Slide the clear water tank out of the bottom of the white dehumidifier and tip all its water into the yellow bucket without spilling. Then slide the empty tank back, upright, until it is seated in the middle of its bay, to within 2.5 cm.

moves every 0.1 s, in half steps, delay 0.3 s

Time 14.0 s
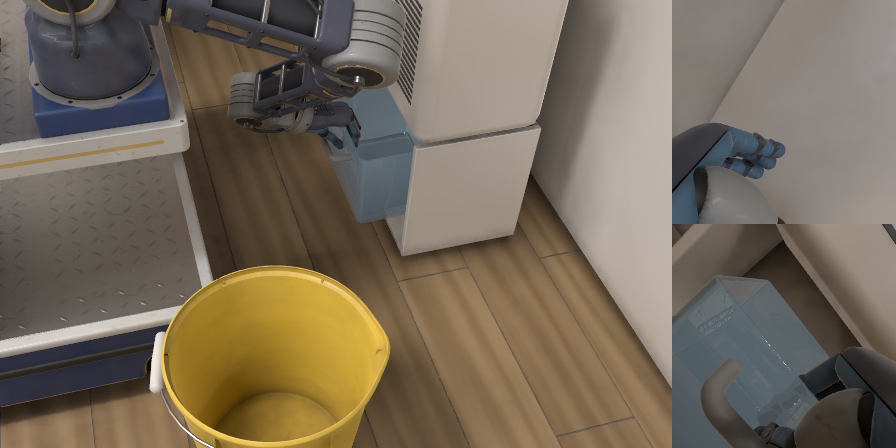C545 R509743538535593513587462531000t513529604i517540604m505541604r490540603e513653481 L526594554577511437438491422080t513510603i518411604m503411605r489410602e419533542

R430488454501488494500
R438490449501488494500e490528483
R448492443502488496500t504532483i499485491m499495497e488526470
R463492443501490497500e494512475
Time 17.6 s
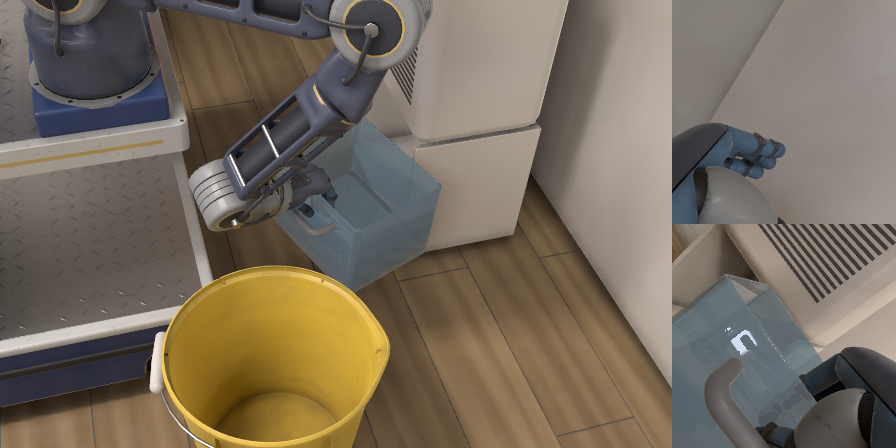C545 R500721475528593525569463562000t513528605i517540604m503541604r490540602e516623450 L526594554577511437438491422080t513510603i518411604m503411605r489410602e420533542

R534418444
R528414446t501533483i499486493e474414500
R522414444e469418500
R514414442502504496500e464420494
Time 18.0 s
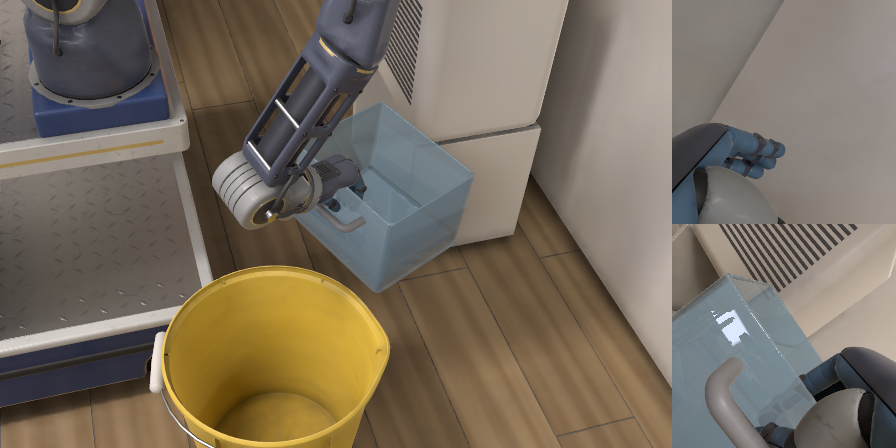C545 R509705463527593526566463565000t513528605i517540604m503541604r490539602e512602448 L526594554577511437438491422080t513510603i518411604m503411605r489410602e420533542

R506416438501506497500t502533482i498488493e459424490
R497418438500508500500e454426490
R488422435498510501500e453430492
R477424432496514505500i498489495e450436495
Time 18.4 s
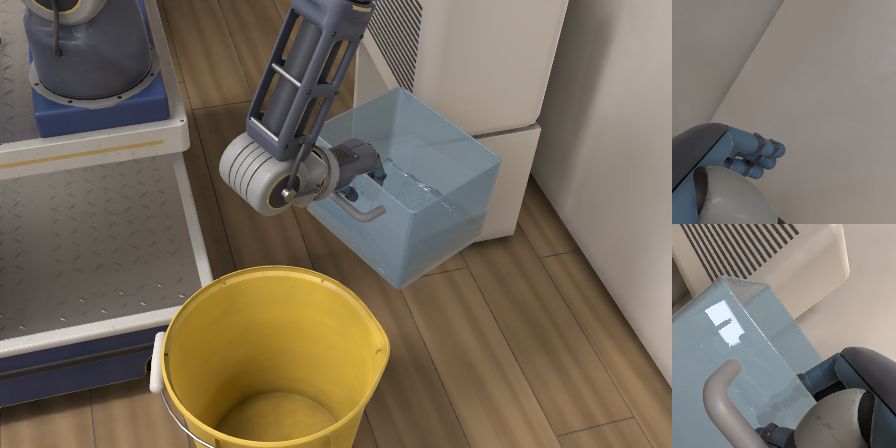C545 R513688451527593525568463564000t513528605i518540604m503541604r490540602e506583448 L526594554577511437438491422080t513510603i518411604m503411605r489410602e420533542

R470428432495516508500e449438501
R461436432493516511500i498487494e451442504
R452442433491516515500i500484491e454448509
R445450437488518519500e458454516
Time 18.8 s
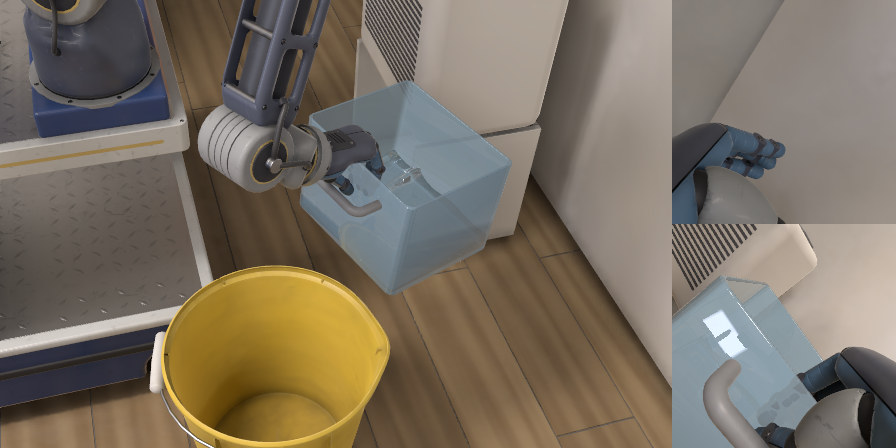C545 R510672436524595519575469559000t512528604i516541604m503541604r490540602e496568448 L526594554577511437438491422080t513510603i518411604m503411605r489410602e420533542

R444458443486518520500i499487493e461460517
R443464453488518522500i498488494e466466521
R443470457489516523500e474472523
R443476465490516525500e481478523
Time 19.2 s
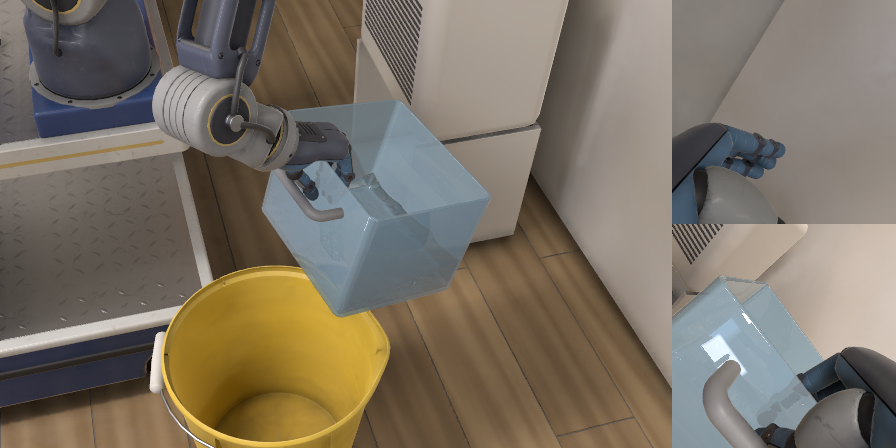C545 R499661422511599507585486551000t512528604i518540604m503541604r490540602e486557451 L526594554577511437438491422080t513510603i518411604m503411605r489410602e420533542

R443480469490516525500e486482523
R444484473490516525500e493488523
R444488478490516525500e499494522
R443494483491516527500e508500521
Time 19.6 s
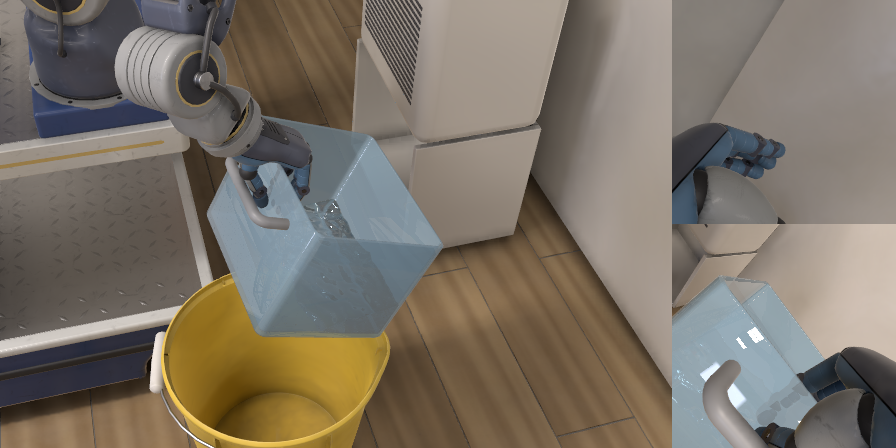C545 R486656413492600497591509540000t512529604i518541604m503541604r490541603e480551455 L526594554577511437438491422080t513510603i518411604m503411605r489410602e419533542

R443498488493516528500e515506517
R444504492493516528500e523514514
R441510496493514528500e528520511
R445516498495514526500t503530484i497485493m501495498r501493496e532524506
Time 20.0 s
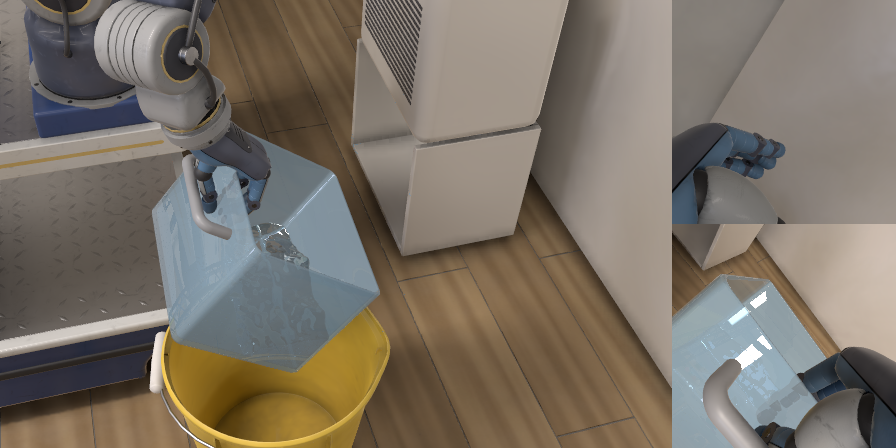C545 R473655408470595492591531527000t512530604i518541605m503542605r490541603e481550460 L526594554577511437438491422080t513510603i518411604m503411605r489410602e420533542

R451516500496512524500e532526502
R459514502495510519500e529524501
R466512502498510515500i497484491m500494496r502492496e525522499
R474508500498508513500e518516498
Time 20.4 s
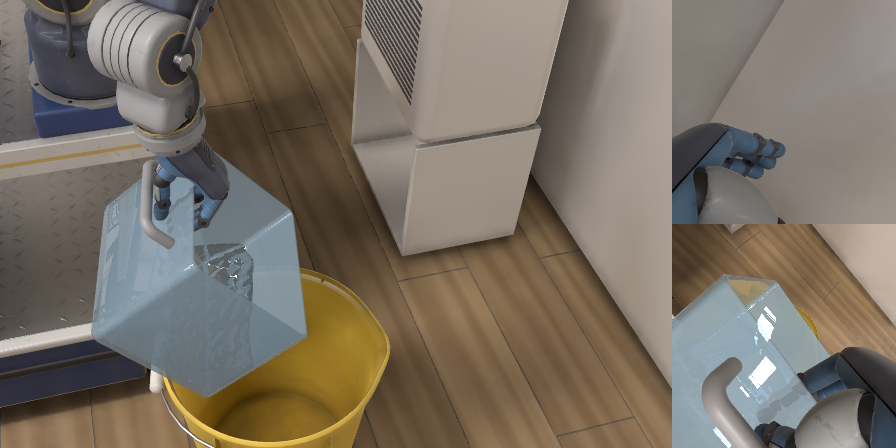C545 R461658407452587492586549517000t512531604i519542605m503542605r489541603e487555462 L526594554577511437438491422080t513510603i518411604m503411605r489410602e420533542

R481504500498504508500e510510501
R489500502e505504504
R497496502498500501500i498482490m500495497e500500504
Re500498504
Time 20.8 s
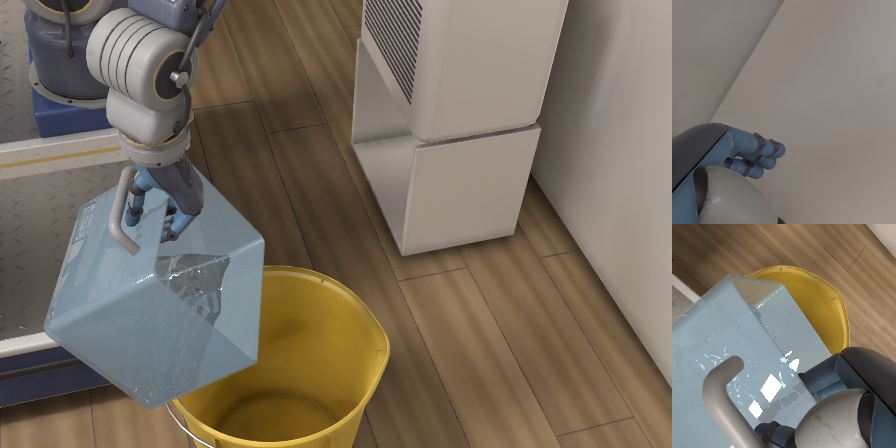C545 R453662407439579494579561509000t513531603i518543605m504542605r489540602e493561461 L526594554577511437438491422080t513510603i518411604m503411605r489410602e420533542

R502496499498500501500e499498503
R500496500e497500502
Re497498502
R500494500500500500500t502528485i498481490
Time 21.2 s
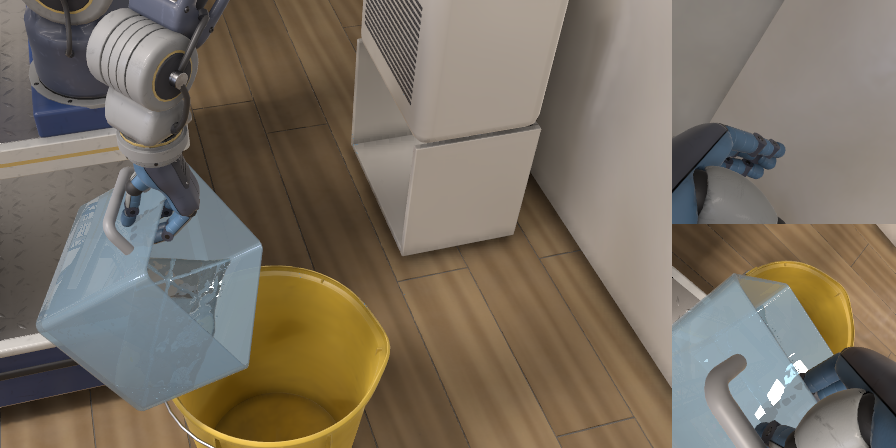C545 R452662407438578494578562508000t513532603i518543605m503542604r489540602e494561461 L526594554577511437438491422080t513510603i518411604m503411605r489410602e420533542

hold
hold
hold
hold
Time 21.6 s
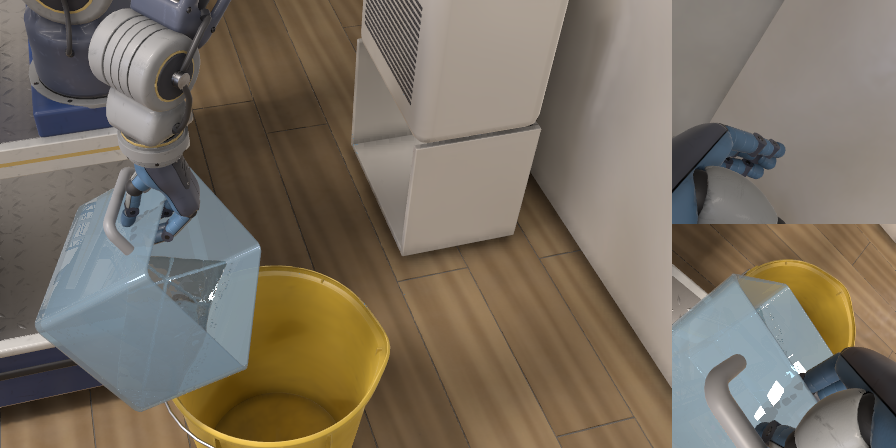C545 R452662407438578494577563508000t513532603i518543605m503542604r489540602e494561461 L526594554577511437438491422080t513510603i518411604m503411605r489410602e420533542

R505496504498500508500
R512498509498500515500
R518502515497500523500
R520504518497500530500
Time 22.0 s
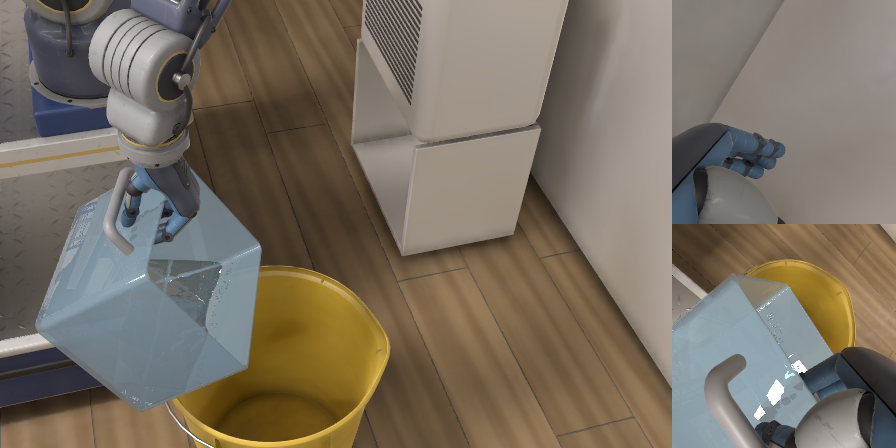C545 R452662407437577494577563508000t513532603i518543605m503542604r489540602e494561461 L526594554577511437438491422080t513510603i518411604m503411605r489410602e420533542

R521504520495500534500t501527486m501494497r502492496
R519504519496500535500
R517506516497500537500
R513506511497500537500
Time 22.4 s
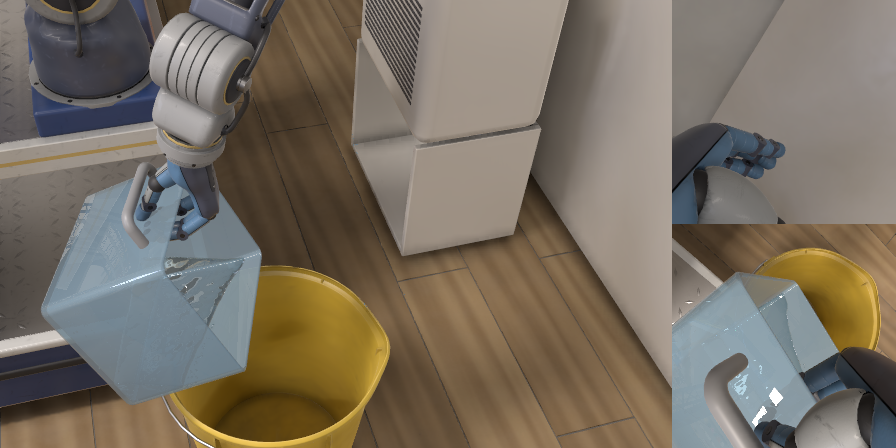C545 R456663411423563492563577507000t513532603i518543605m503542605r489540602e502570471 L526594554577511437438491422080t513510603i518411604m503411605r489410602e420533542

R510504505497500537500
R511504503496500535500
R515506502496500535500
R517508501497500533500
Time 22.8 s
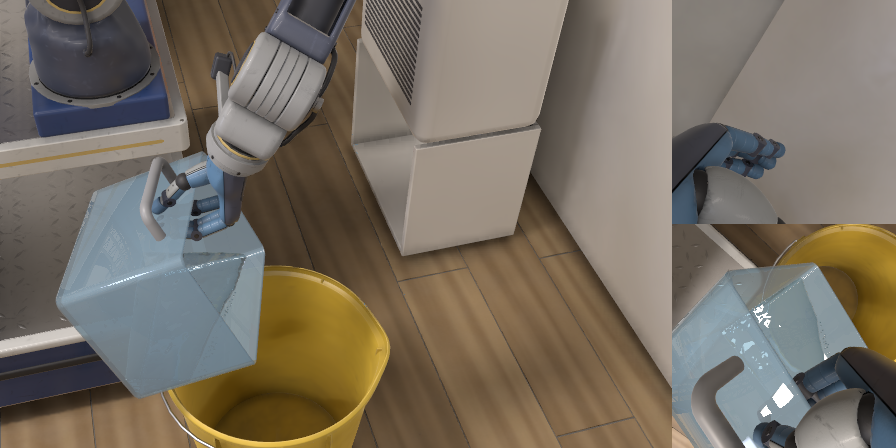C545 R458664414409540491540592504000t512532604i518543605m503542604r489539602e511588484 L526594554577511437438491422080t513510603i518411604m503411605r489410602e420533542

R517510501496500528500
R517508501497500525500
R520508502497500523500
R520508502498500520500
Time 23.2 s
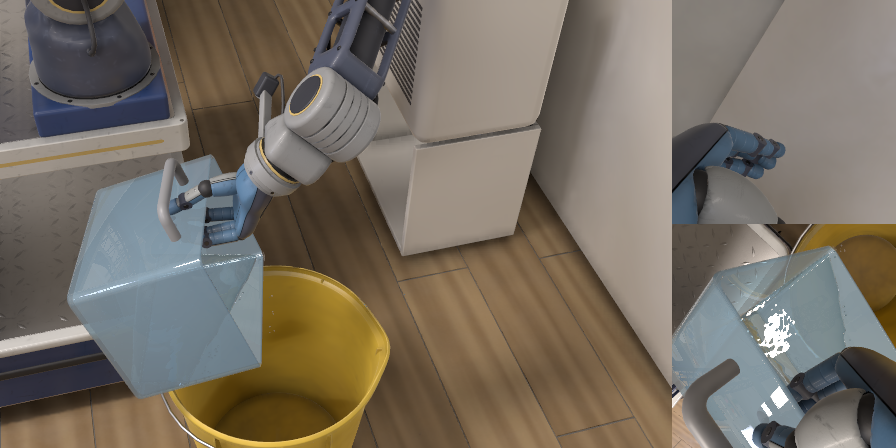C545 R462666414402516490516599502000t512531604i518543605m503541604r489538602e516606490 L526594554577511437438491422080t513510603i518411604m503411605r489410602e420533542

R518508503499500517500
R518508503499500517500
R520508502497500518500
R520508502497500518500
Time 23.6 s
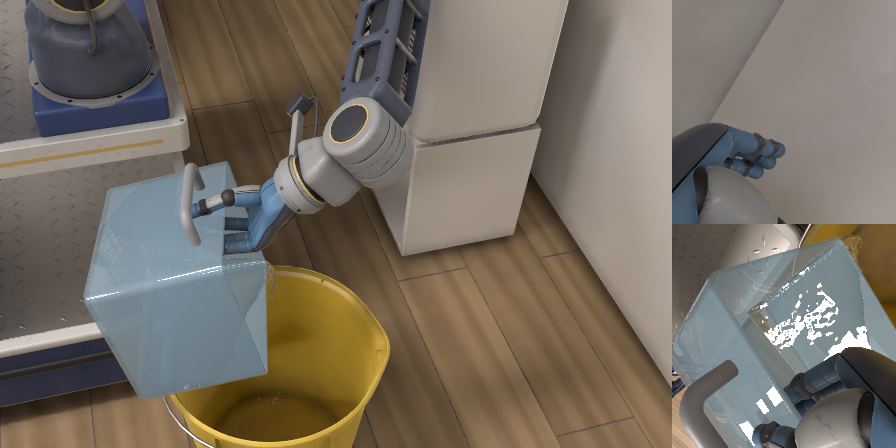C545 R466668414401500490500600500000t512531604i518542605m503541604r489538602e516618493 L526594554577511437438491422080t513510603i518411604m503411605r489410602e420533542

R520508502499502517500
R520506502499502517500
R520504502499500517500t501529485i498481489m501496498
R520504502499500517500
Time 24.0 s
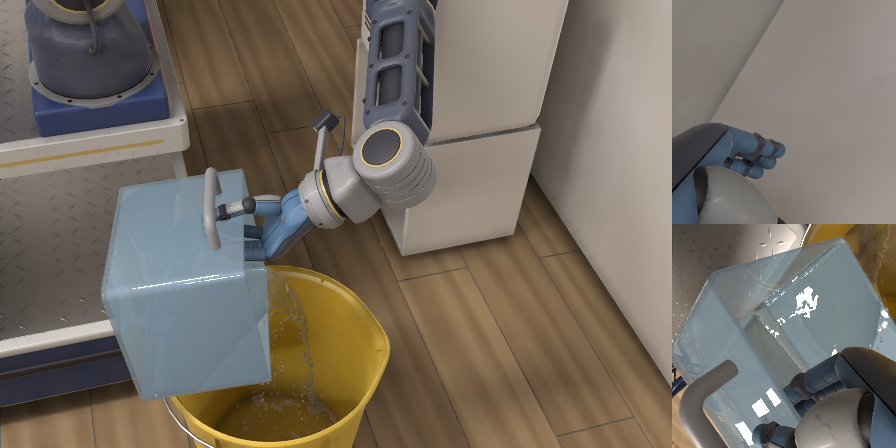C545 R471670415401487490487599499000t513531604i518543605m503541604r489538601e516626494 L526594554577511437438491422080t513510603i518411604m503411605r489410602e420533542

R521502504497500518500
R523498503497500518500
R524496501498500520500
R524496501498500520500
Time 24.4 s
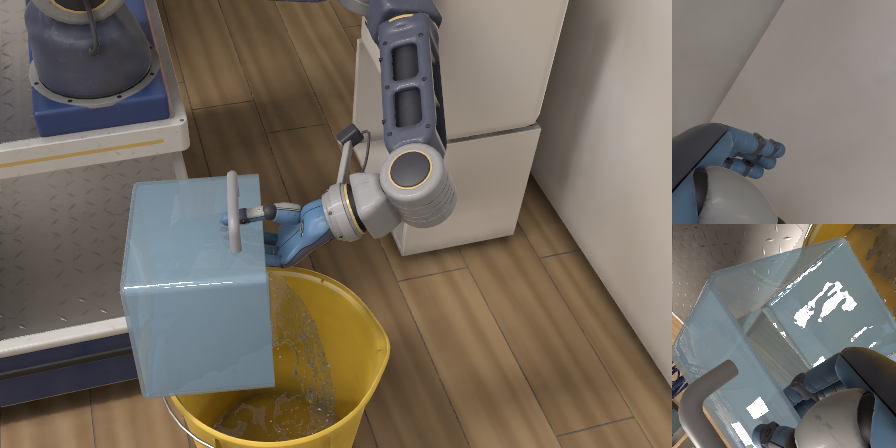C545 R476671415404475490475597498000t512531604i517542605m503541604r489538601e516633494 L526594554577511437438491422080t513510603i518411604m503411605r489410602e420533542

R522498501497500518500
R520498502499500517500
R515498502499500514500
R512498500499500510500
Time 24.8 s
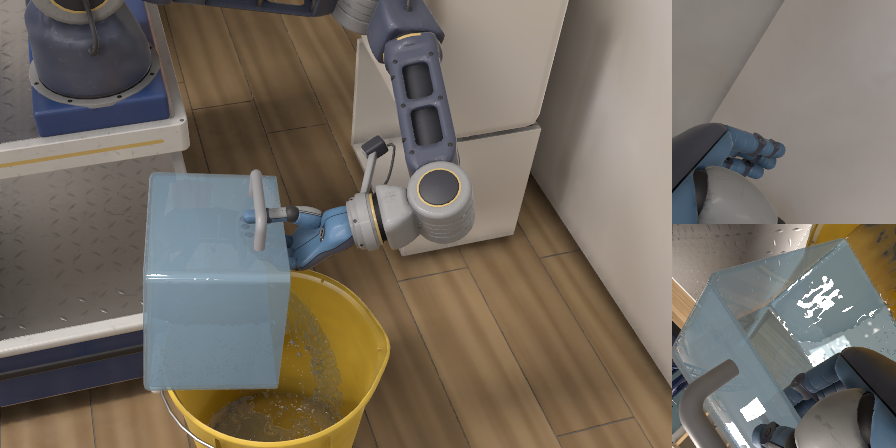C545 R481671416408462491462593496000t512530604i517542604m503541604r489537601e515639493 L526594554577511437438491422080t513510603i518411604m503411605r489410602e420533542

R507498500500500507500r502496498
R503498501499500506500
R500498500
hold
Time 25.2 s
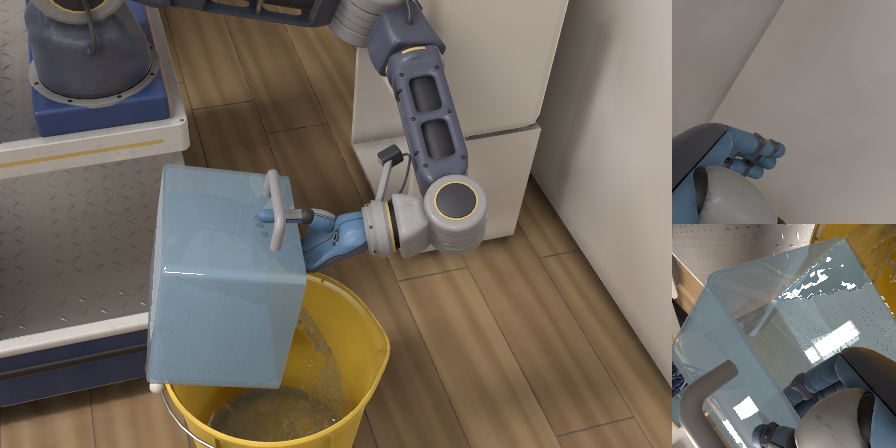C545 R485671416411454491455589495000t512530604i517542604m503541604r489537601e514643491 L526594554577511437438491422080t513510603i518411604m503411605r489410602e420533542

hold
hold
Rt501529484r501497498
hold
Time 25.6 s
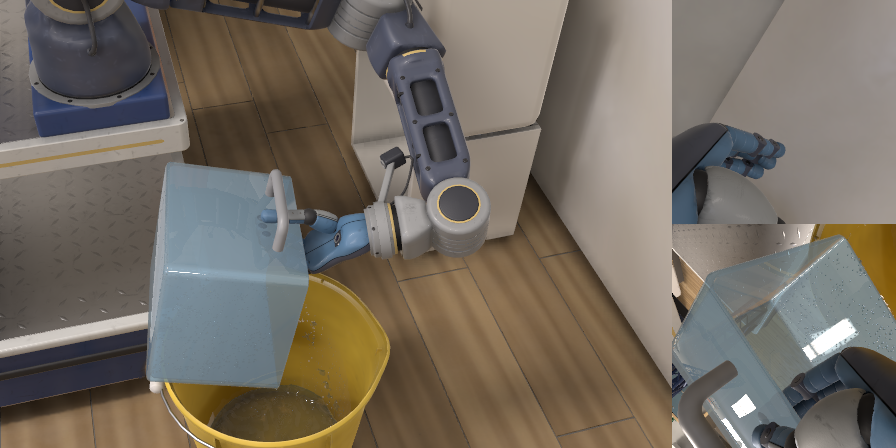C545 R485671416412453491453588495000t512530604i517542604m503541604r490538602e514644491 L526594554577511437438491422080t513510603i518411604m503411605r489410602e420533542

hold
hold
hold
Rr500497498
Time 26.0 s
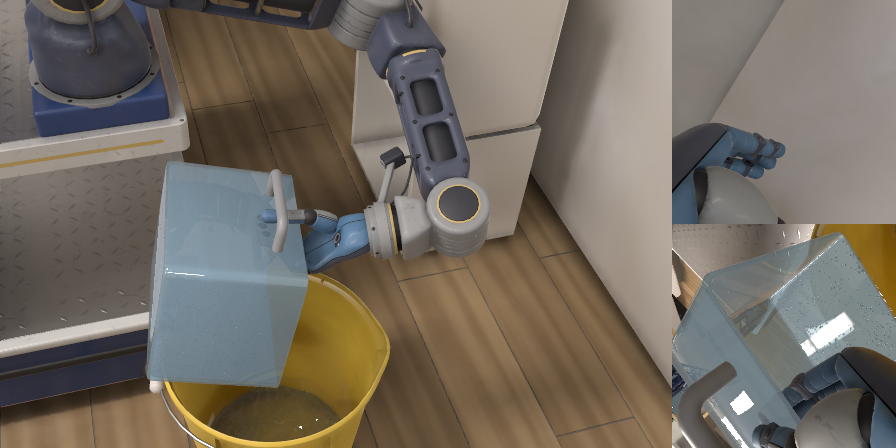C545 R485671416412453491454588495000t512530604i517542604m503541604r490539602e514644491 L526594554577511437438491422080t513510603i518411604m503411605r489410602e420533542

hold
hold
hold
hold
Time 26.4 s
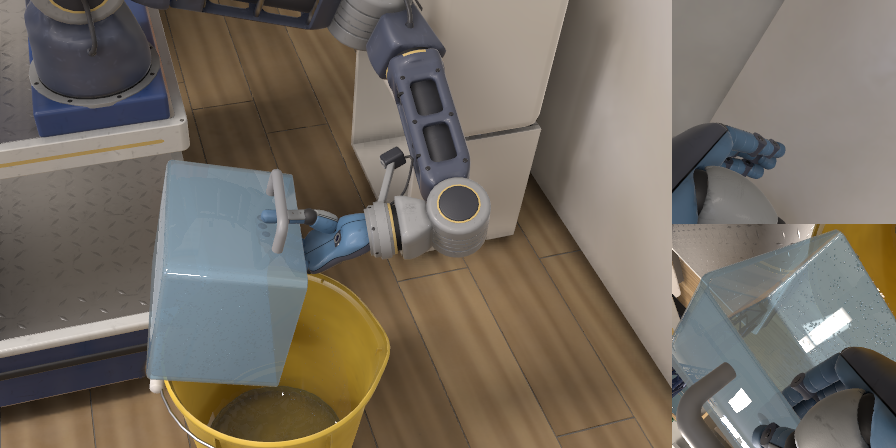C545 R485671416412453491454588495000t512530604i517542604m503541604r490539601e514644491 L526594554577511437438491422080t513510603i518411604m503411605r489410602e420533542

hold
hold
hold
hold
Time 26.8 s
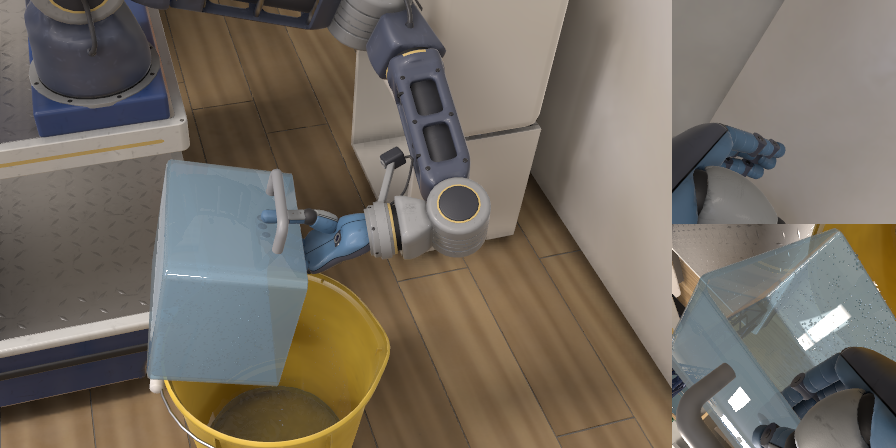C545 R485671416412453491454588495000t512530604i517542604m503541604r490539601e514644491 L526594554577511437438491422080t513510603i518411604m503411605r489410602e420533542

hold
hold
Rr501498499
hold
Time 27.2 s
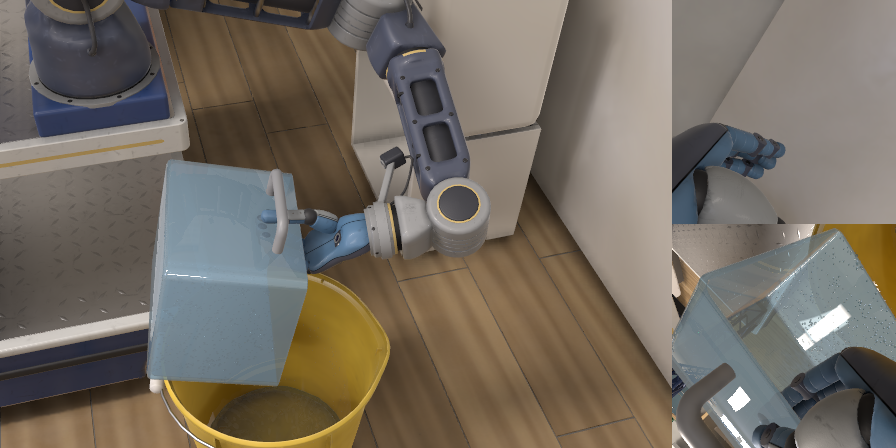C545 R485671416412453491454588495000t512530604i517542604m503541604r490539601e514644491 L526594554577511437438491422080t513510603i518411604m503411605r489410602e420533542

hold
hold
hold
hold
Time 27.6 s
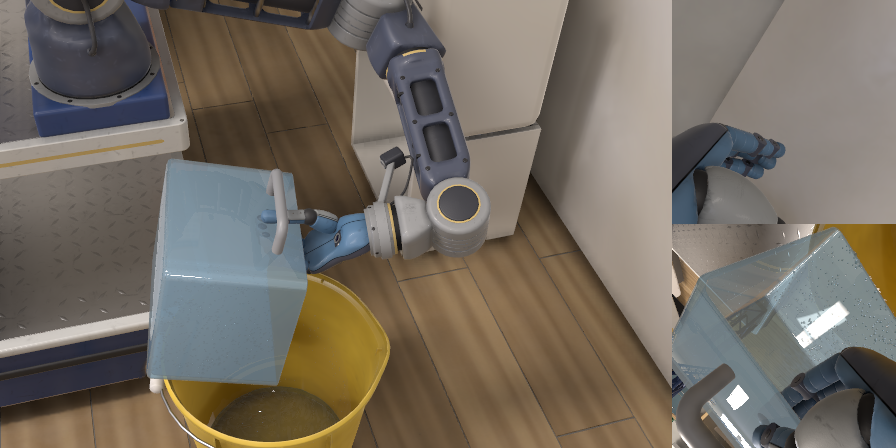C545 R485671416412453491454588495000t512530604i517542604m503541604r490540601e514644491 L526594554577511437438491422080t513510603i518411604m503411605r489410602e420533542

hold
hold
Rr500498499
hold
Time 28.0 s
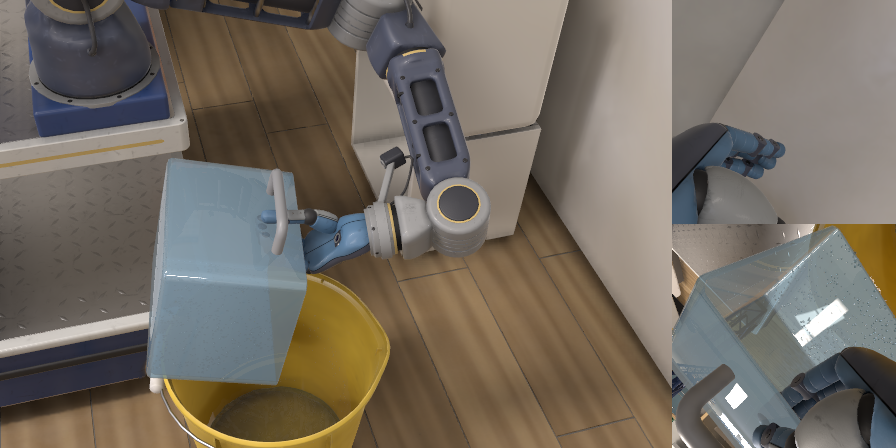C545 R485671416412453491454588495000t512530604i517542604m503542604r490540601e514644491 L526594554577511437438491422080t513510603i518411604m503411605r489410602e420533542

hold
hold
hold
hold
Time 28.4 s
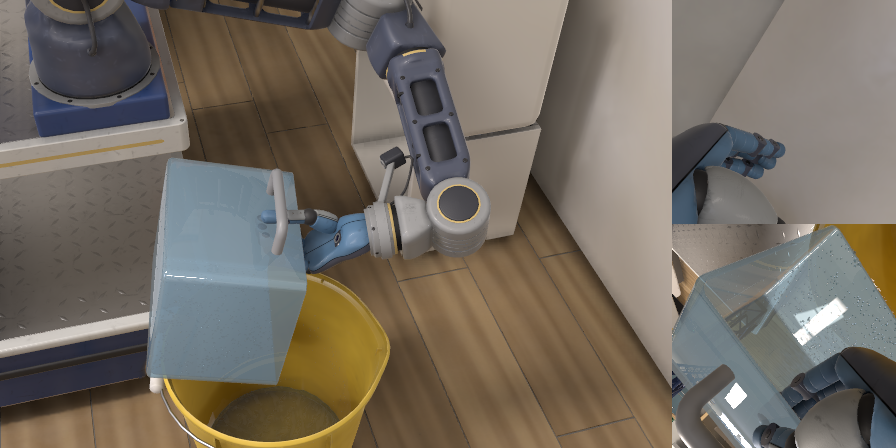C545 R485671416412453491454588495000t512530604i517542604m503542604r490540601e514644491 L526594554577511437438491422080t513510603i518411604m503411605r489410602e420533542

hold
hold
hold
hold
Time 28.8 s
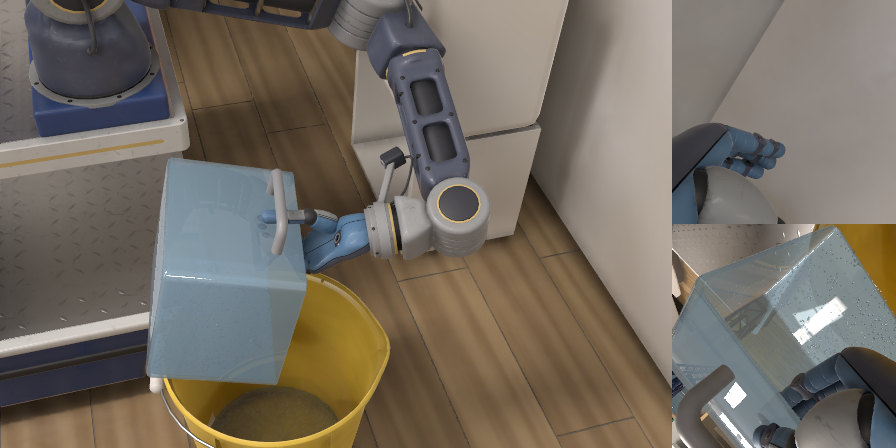C545 R485671416412453491454588495000t512530604i517542604m503542604r490540601e514644491 L526594554577511437438491422080t513510603i518411604m503411605r489410602e420533542

hold
hold
hold
Rt503530484i498481490r500499499
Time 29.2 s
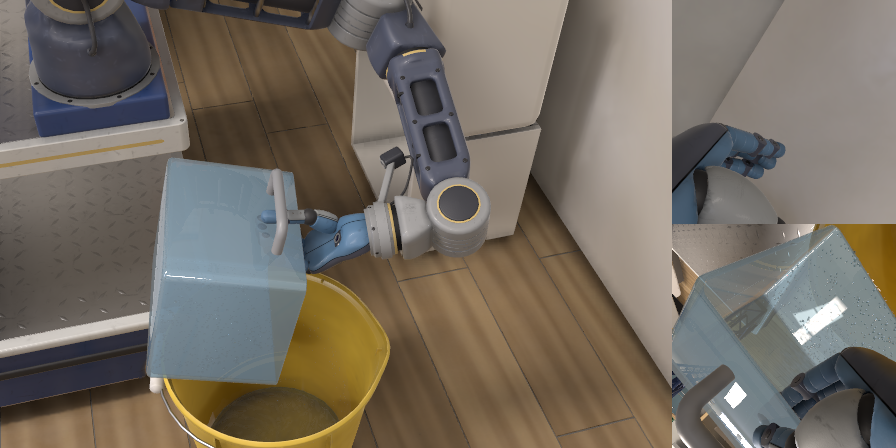C545 R485671416412453491454588495000t512530604i517542604m503542604r490540601e514644491 L526594554577511437438491422080t513510603i518411604m503411605r489410602e420533542

hold
hold
R506492491501498494500
R516484483502496487500
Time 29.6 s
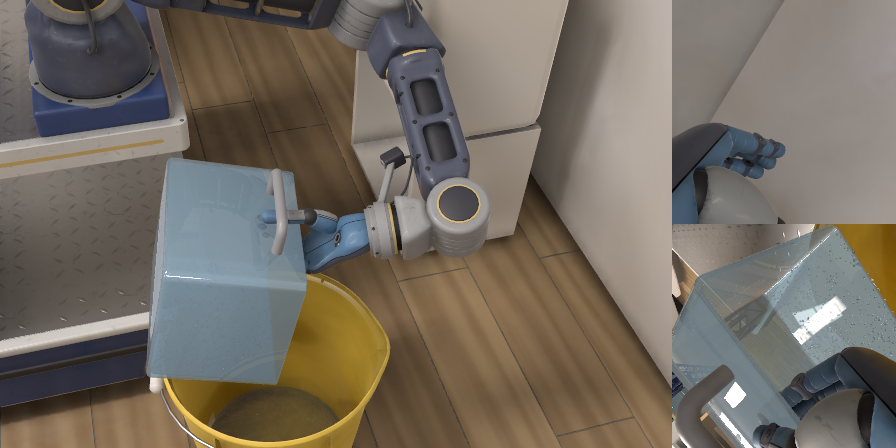C545 R485671416412453491454588495000t512530604i518541604m503542604r490540601e514644491 L526594554577511437438491422080t513510603i518411604m503411605r489410602e420533542

R523476476502496480500
R529470471503494475500e511456484
R536466466505492469500e510458482
R539466464505492466500e509450480
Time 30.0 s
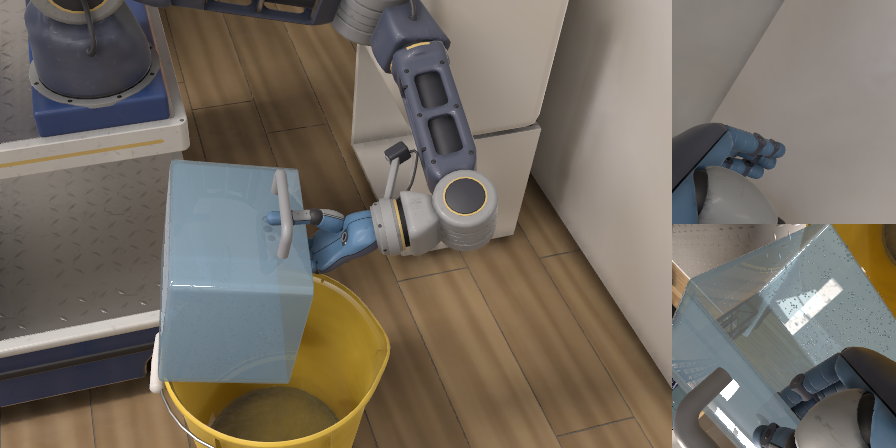C545 R488669414409460489460591495000t512530604i518541605m503542604r490541601e515641490 L526594554577511437438491422080t513510603i518411604m503411605r489410602e420533542

R538466467507492465500e508440479
R537468473507492465500
R536470478507492465500
R536472483507490465500
